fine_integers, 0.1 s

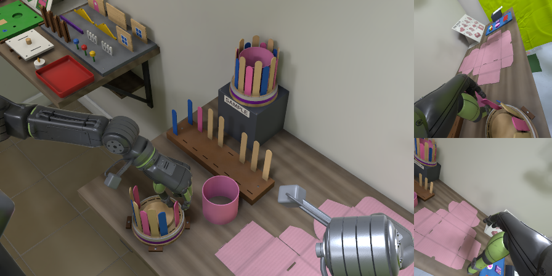R 453 -319 399, 0 0 -100, 100 0 0, 96, tips 15 -12 123, 21 106 124, 4 106 125, -13 107 122, -28 104 102. L 459 102 115, 4 -7 -100, -49 87 -8, 8, tips 15 -30 124, 15 -64 125, 7 -43 71, -10 -40 63, -21 -39 59. Base. Camera 72 -393 1015, 48 49 -73, 71 -70 0
45272,-31870,39879,-22195,-22193,20,9600,1495,-1205,12306,2111,10565,12424,395,10632,12532,-1254,10668,12163,-2815,10435,10223,45872,10172,11466,-7932,30149,-1184,815,1499,-3037,12429,1527,-6378,12545,655,-4325,7099,-966,-4033,6256,-2116,-3903,5850,0,0,0

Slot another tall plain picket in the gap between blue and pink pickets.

45257,-31863,39883,-22192,-22190,18,9600,1492,-1200,12307,2112,10562,12425,393,10631,12533,-1256,10666,12164,-2816,10434,10224,46178,10277,13394,-8128,30090,-1185,772,1468,-2994,12419,1513,-6337,12539,655,-4326,7299,-966,-4035,6452,-2105,-3916,5931,0,7,0
